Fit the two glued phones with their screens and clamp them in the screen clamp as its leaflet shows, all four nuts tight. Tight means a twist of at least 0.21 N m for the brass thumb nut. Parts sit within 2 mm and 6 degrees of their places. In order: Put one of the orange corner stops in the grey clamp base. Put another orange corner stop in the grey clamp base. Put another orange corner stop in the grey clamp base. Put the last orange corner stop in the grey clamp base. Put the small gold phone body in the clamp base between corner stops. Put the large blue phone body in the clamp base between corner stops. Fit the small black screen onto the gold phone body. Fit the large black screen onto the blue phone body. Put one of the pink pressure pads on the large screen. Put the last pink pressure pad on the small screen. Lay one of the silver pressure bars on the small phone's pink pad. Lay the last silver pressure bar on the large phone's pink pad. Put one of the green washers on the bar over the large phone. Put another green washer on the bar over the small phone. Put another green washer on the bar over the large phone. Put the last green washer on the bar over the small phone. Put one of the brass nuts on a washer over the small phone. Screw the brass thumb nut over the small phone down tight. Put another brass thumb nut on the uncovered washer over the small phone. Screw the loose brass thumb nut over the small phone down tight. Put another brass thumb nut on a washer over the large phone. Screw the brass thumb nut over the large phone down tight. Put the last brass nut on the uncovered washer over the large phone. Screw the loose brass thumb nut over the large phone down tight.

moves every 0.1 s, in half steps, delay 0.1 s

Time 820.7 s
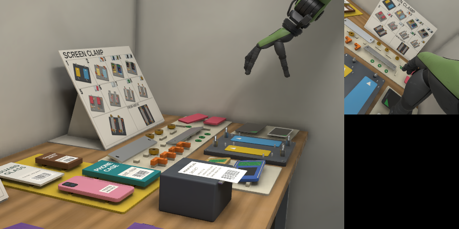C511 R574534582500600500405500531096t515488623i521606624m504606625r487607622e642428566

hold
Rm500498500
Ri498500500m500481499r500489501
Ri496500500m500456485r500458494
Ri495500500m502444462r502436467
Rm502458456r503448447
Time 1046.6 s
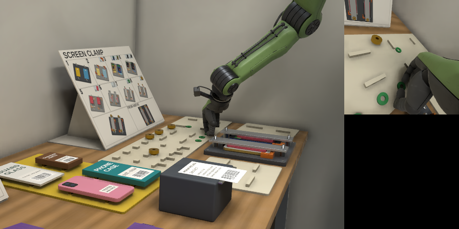C511 R533588589499600500487500599007t517531606i518562607m506543574r490540566e594493574

Rm500500497r500500497
Rm500500497r500500497
Rm500500497
R500502498m500500497r500500497
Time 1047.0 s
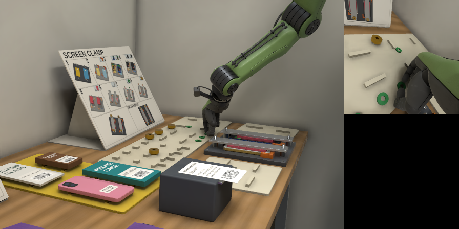C511 R533588589499600500487500599006t517532606i518562607m506544570r490540562e594493574

R500492498502500500500
R500478498i501496499m500500497r500501498
R500460500504494501500
R503448496506490501500t500503499i500497499m500501498r500501499
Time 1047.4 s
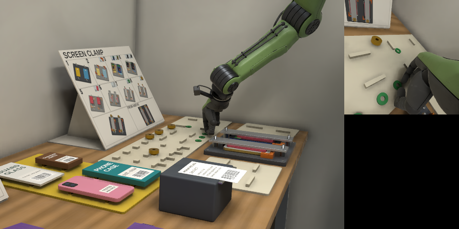C511 R533586589499600501487499599002t517534606i518559607m506544567r490540559e594493575

R521446477504496501500t500501501i500498501m500500508r500499508
R541454454500504500500t500502501i500497501m500500509
R551472445498512498500t500502501i500497501
R543490456496514499500t500503500i500496500
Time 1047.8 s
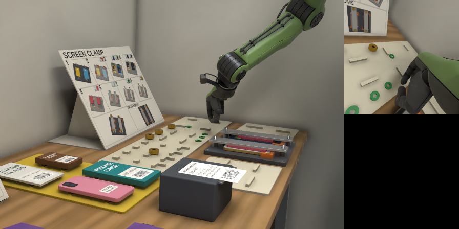C511 R537576585498600504484496599000t517536606i519556607m506543572r490540564e599487581

R521500477t500503500i501496500
R505502493t500504500
Ri500498500
R495504505500498500500t500494500i499509500
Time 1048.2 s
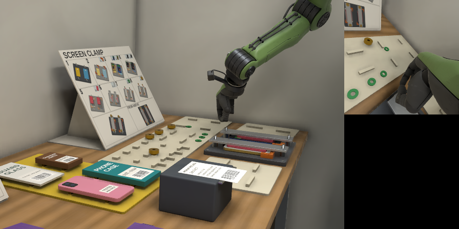C511 R542574579499600502490498599000t518539606i519552608m506544574r490540566e602488580

R478518517500492500500t500486501i498516500
R459530529498484498500
R452538536498482498500t500491501
R456536536498484498500t499497499
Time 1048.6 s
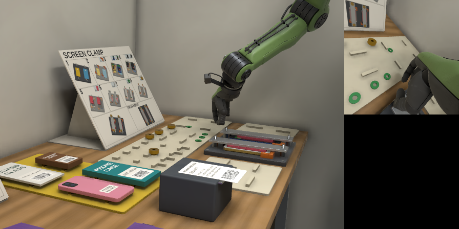C511 R538577582499600502485498599011t517529607i518566608m506544574r490540566e600489579

R465532529498488498500t500499499
R478522521498492500500
R489510511
hold
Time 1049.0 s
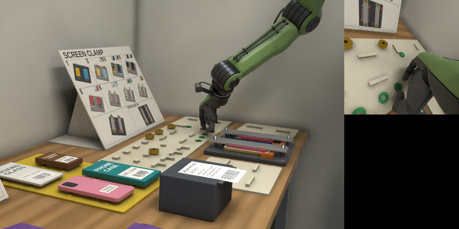C511 R531584588500600500476500597015t517526606i517568608m506544574r490540566e595491577

R500498500
hold
hold
R500506500500504500500
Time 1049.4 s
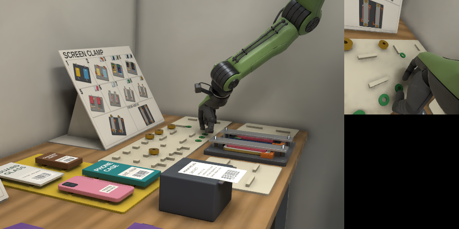C511 R530585589500600500476500597015t517526606i517568608m506544574r490540566e595491577

R500512500500508498500
R500514498500510498500
R500512498500508500500
R502510500500506500500
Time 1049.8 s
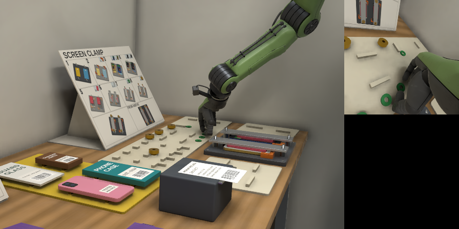C511 R530587589500600500481500598015t517526606i517568608m506544574r490540566e593493575

R500506500500506500500
hold
hold
Ri499500501
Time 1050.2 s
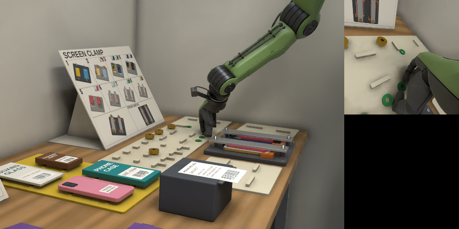C511 R530588589500600500484500599015t517526606i518568607m506544574r490540566e592494573

Rt500505500i500496501
hold
Ri500496501
Ri500495500
Rt500501500
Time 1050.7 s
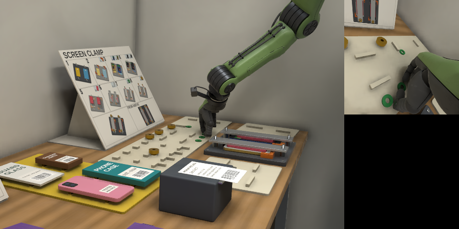C511 R530588589500600500484500599010t517530606i517566607m506544574r490540566e592494573

Rt500501500i500495500
Rt500502500i500496501
Rt500503500i500496501
Rt500503500i500495500
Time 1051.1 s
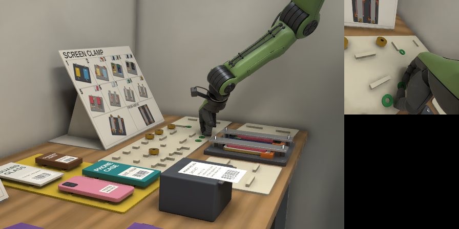C511 R530588589500600500484500599006t517531606i518562607m506544574r490540566e592494573

Rt500500499i500498499m500500499r500500499
Rt501502498i501497498m500500497r500500497
hold
Rt501504499i501496499m500500497r500500497
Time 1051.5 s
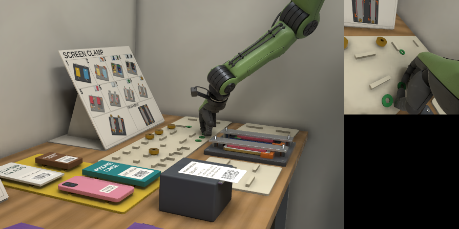C511 R530588589500600500484500599006t517532606i518562607m506544573r490540565e592494573

Rm500500497r500500497
Rm500500497r500500497
Ri500496499m500500497r500500497
hold
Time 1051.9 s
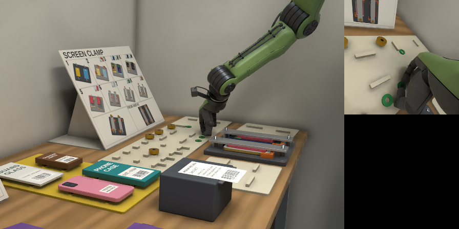C511 R531588589500600500484500599005t517532606i518562607m506544569r490540561e592494573

R500500500500498500500m500500497r500501498
R502498500500496500500
R502492500500492500500
R500486500500490500500m500501498r499501499
R500482498500488500500
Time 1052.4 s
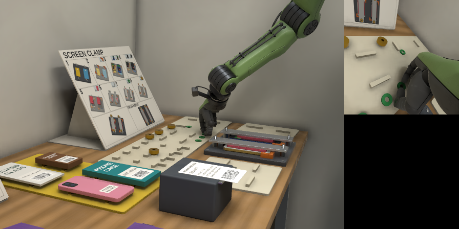C511 R531587589500600500481500598005t518532607i518561607m507544566r490541559e593493574

R500482500500488500500
R500484500500490500500
hold
hold
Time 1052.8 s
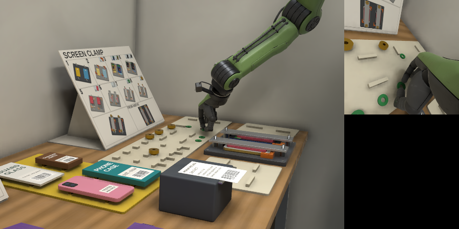C511 R530584589500600500473500596006t518532607i518561607m507545564r489542558e595490578

hold
R500488498500500502500
R502476498502498502500
R505460495504496501500
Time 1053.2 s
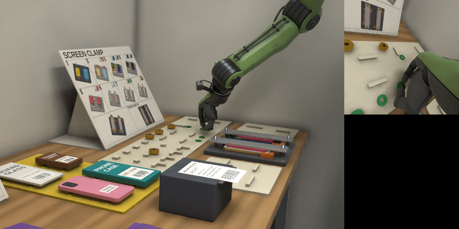C511 R530582588499600501473499596006t518532607i518561607m507545564r489542558e595490578

R513454488504498501500
R532466470502510500500
R554484453498524498500
R560496448496530499500
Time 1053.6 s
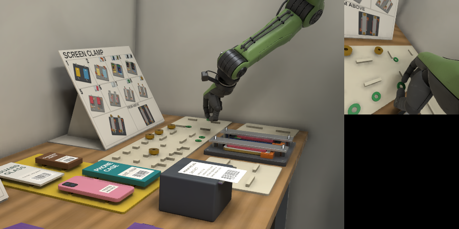C511 R535575585499600503476497597006t518532607i518561607m507545564r489542558e598485583

R553500457496526499500
R538506469498520498500
R526510481498516498500
R513508488
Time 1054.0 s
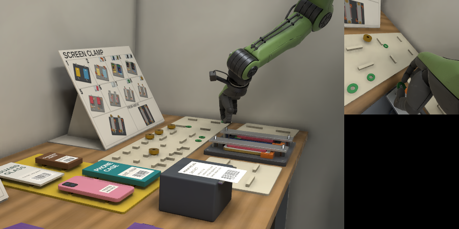C511 R545575577500600501493499600006t518532607i518561607m507545564r489542558e604488580

hold
hold
hold
R500502500498496502500
R500504500494492503500
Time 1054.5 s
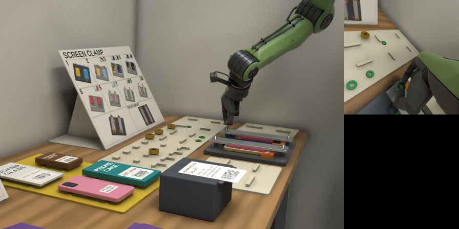C511 R546575576500600501495499600006t518532607i518561607m507545564r489542558e604490578

R502506500494490503500
R502508500492490503500
R500510500494494503500
R500512500496498502500
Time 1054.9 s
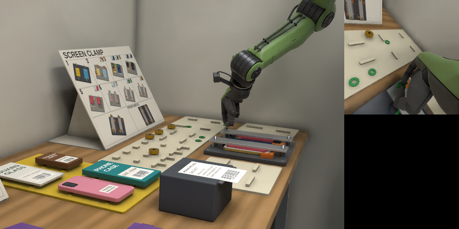C511 R546576576498600497489503599006t518532607i518561607m507545564r489542558e606488580

R498512498
R500512500498504500500
R500508500
R500506500500504500500
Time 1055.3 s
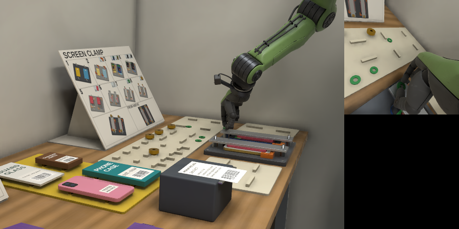C511 R546579576497600495489505599006t518532607i518561607m507545564r489542558e606489579

R500504500
hold
hold
hold
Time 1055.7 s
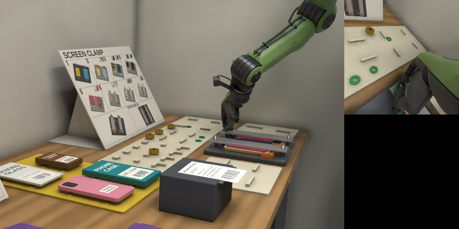C511 R546580576497600495491505599006t518532607i518561607m507545564r489542558e606489578

Rt500502499i500498500
Rt499500500i500499500
Rt500498500i500502500
Rt500496501i500503500
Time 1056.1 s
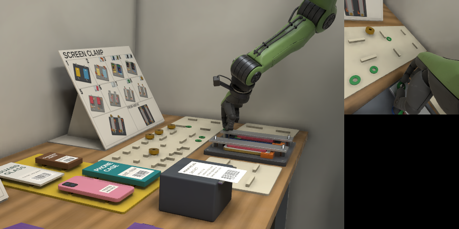C511 R546580576497600495491505599006t517532607i518561608m507545564r489542558e606489578

Rt500496500i499505500m500500501
Rm500499505r500499504
Rm500499507r500499505
Ri500501500m500499507r500499506
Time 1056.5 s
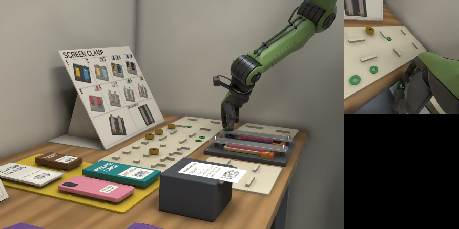C511 R546580576497600495490505599012t517528607i517566608m507544567r489541560e606489578

Rm500500505r501499504
Rm500500503r501499503
hold
Rm500500501r500500501
hold
R496490501502502502500t500498500i500502500
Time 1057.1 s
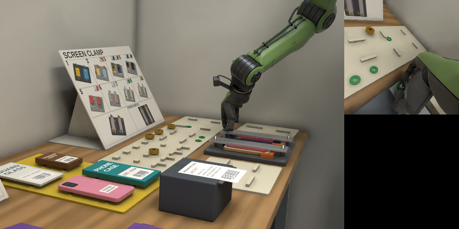C511 R546580576497600495491505599012t517527607i517566608m507544574r490540566e606489578

R488472502504504503500
R472468500508510503500
R451482498510522503500
R438496492510530501500
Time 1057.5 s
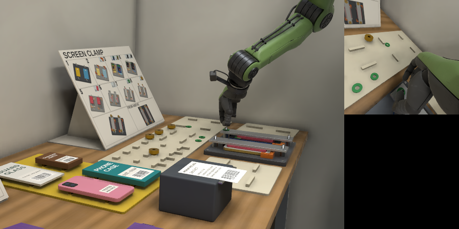C511 R542575576495600499496501600015t517526607i517568608m507544574r490540566e604489579

R435502482508534499500
R442502473506536497500
R445502467503536496500
R457512467501530494500
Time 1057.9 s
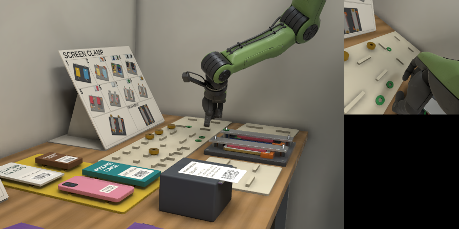C511 R529576572496600505520496598015t517526607i517568608m507544574r490540566e592497568

R470528474498522496500
R486540484496516499500
R497542494496508501500
R502532500496504501500
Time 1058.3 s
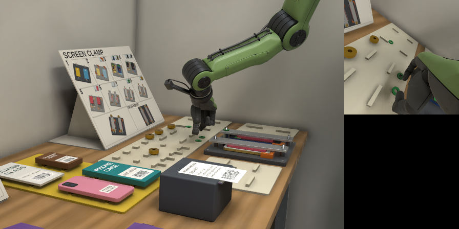C511 R524582567500600503535497594015t517526607i517568608m507544574r490540566e581502557

hold
hold
hold
R500500500498492500500
R500502500496488501500
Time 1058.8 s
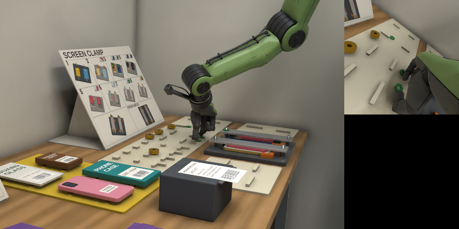C511 R524585567499600502535498594015t517526607i517568608m507544574r490540566e580502555

R500508500
R500514500498500498500
R500516498500506498500
R500512498500506500500
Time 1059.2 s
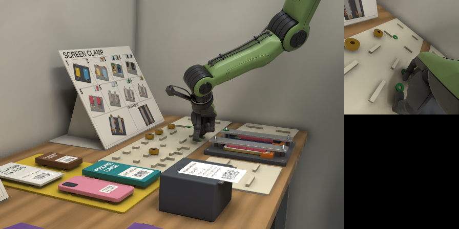C511 R524586568500600500531500595015t517526607i517568608m507544574r490540566e580502555

R500506500
R500504500
hold
Rt500504500i500496501
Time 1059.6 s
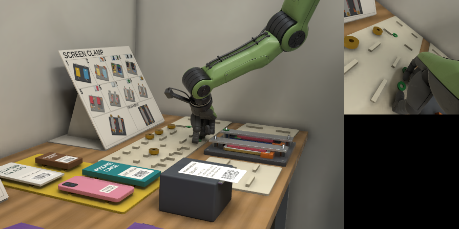C511 R524588567499600500533500594015t517526606i517568607m507544574r490540566e579503554

Rt500505500
hold
Ri500495500
hold
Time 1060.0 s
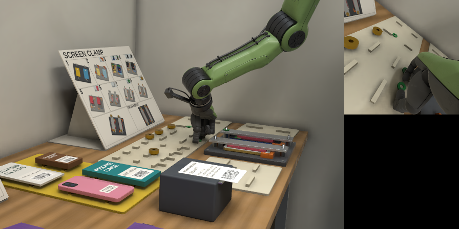C511 R524588568500600500533500594010t517529606i517566607m507544574r490540566e579503554

Rt500501500i500495500
Rt500502500i500496501
Ri500496501
Rt500503500i500496501
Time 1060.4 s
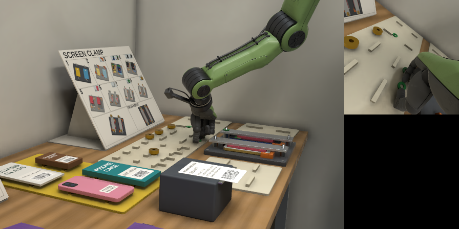C511 R524588568500600500533500594006t517531606i518562607m507544574r490540566e579503554

Rt500499500i500499500
Rt501502499i501498499m500500499r500500499
Rt501503498i501497498m500500497r500500497
Ri501496499
Rm500500497r500500497
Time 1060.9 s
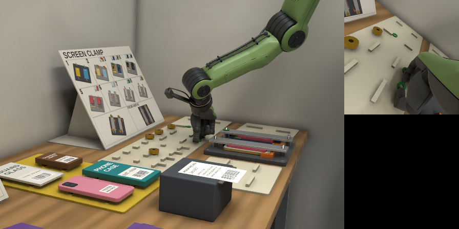C511 R525588568500600500533500594006t518532606i518562607m507544573r490540565e579503554

Ri500496499m500500497r500500497
Rm500500497
Rm500500497r500500497
hold
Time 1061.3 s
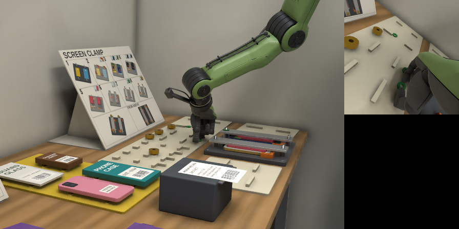C511 R524588568500600500533500594005t518532606i518562607m507544569r490540561e579503554

R500498498m500500497r500501498
R500494498
R500486500502500500500
R500474500504498499500m500501499r500501499
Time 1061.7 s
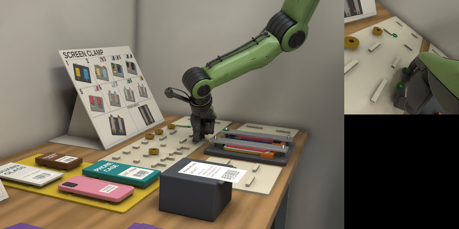C511 R524587567500600500533500594005t518532606i518561608m507544565r490541558e580503554

R500458498504496499500
R501448492506496499500
R516450466502500498500
R532460437498506498500
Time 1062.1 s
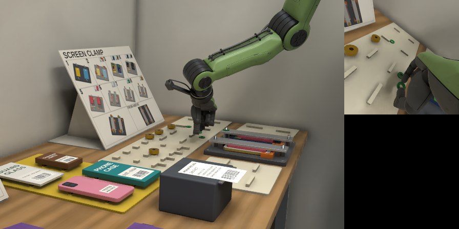C511 R524580567500600503531497595006t518532606i518561608m507545564r490542558e582502558

R543478424494510499500
R541492428492512499500
R535504445494510499500
R525510462494508499500
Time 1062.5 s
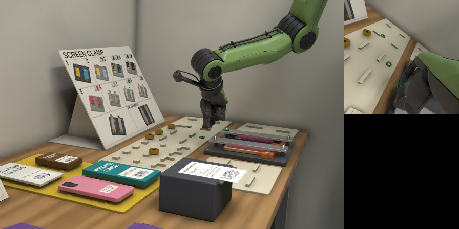C511 R532574554500600500537500593006t518532606i518561608m507545564r490542558e588504555

R514508480
R505504491
hold
hold
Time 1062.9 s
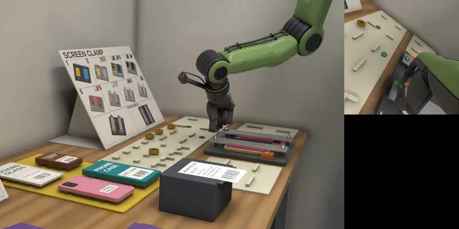C511 R535575549501600497540502592006t518532606i518561608m507545564r490542558e590505553

R500502498500506502500
R500504498503510506500
R500504498503514508500
R500504498503514508500
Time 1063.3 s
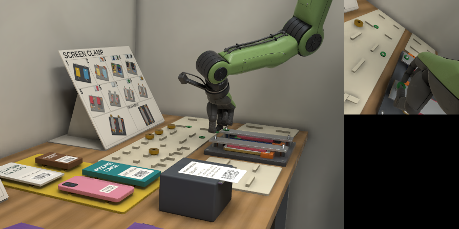C511 R535576549498600498544502590006t518532606i518561608m507545564r490542558e590505552

R502504498503516508500
R502504498503516508500
R500504500503512508500
R500506500503510506500t499502499i501496498r500501500
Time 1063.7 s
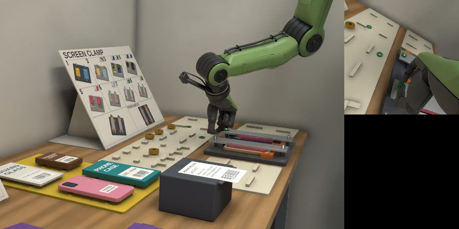C511 R535577548493600501553503585006t518532606i518561608m507545564r490542558e590506551

R500510500501508504500
R500512498500506502500
R500512500500504500500
R500512500
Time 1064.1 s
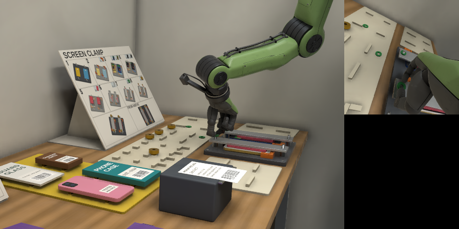C511 R535579548491600502557503582006t517532606i518561607m507545564r490543558e589506550

hold
hold
hold
Rt500501499i500498499
Rt501500500i500499500
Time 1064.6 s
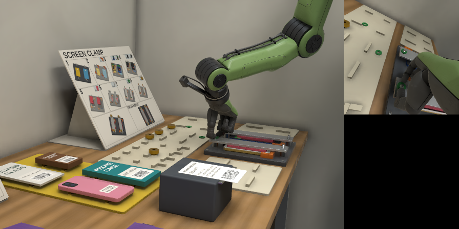C511 R535580548491600502558503581006t517532606i518561607m507545564r490543558e589506550

Rt500498500i500502500
Rt500496501i500503500
Rt500495501i500505500
Rt500497500m500499505r500498504
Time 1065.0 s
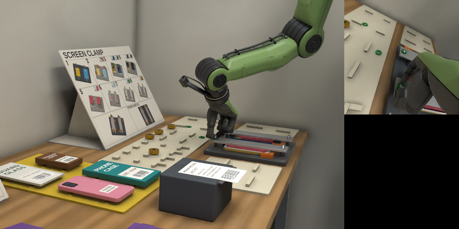C511 R535580548491600502558503581008t517530606i518563608m507545564r490543558e589506550

Rm500499507r500499505
Ri499501500m500499507r500499506
Rm500500505r500499505
hold
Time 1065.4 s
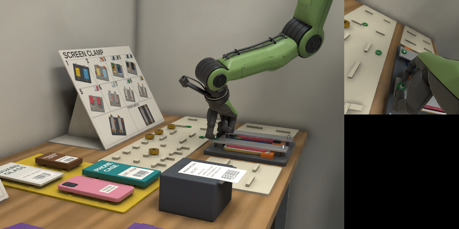C511 R535580548491600502558503581012t518527606i518566608m507544571r490541562e589506550

hold
R499480504502496500500t500498500i500502500
R496464515502490500500m500500501
R488470536502478498500i500501500
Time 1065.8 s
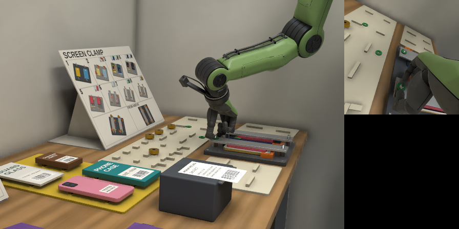C511 R535578549491600503557503582013t518527606i517567608m507544573r490540566e589506550

R485488552501470496500
R482498561501466494500
R484502563501464494500
R484502563503464496500
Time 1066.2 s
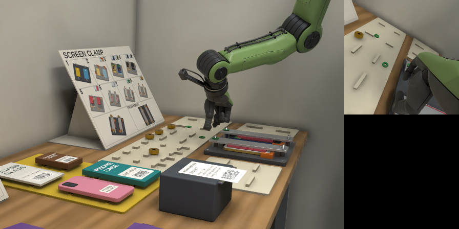C511 R532575558493600503541501591015t518525606i517568608m507544574r490540566e590503558

R486500564503466496500
R486500564505466493500
R486506562505468493500
R490522550501478494500
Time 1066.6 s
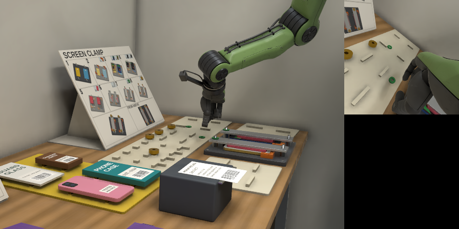C511 R529575571496600504517497598015t518525606i517568608m507544574r490540566e590498567

R494538533498490496500
R498544516496498499500
R501538506496504501500
R502524500
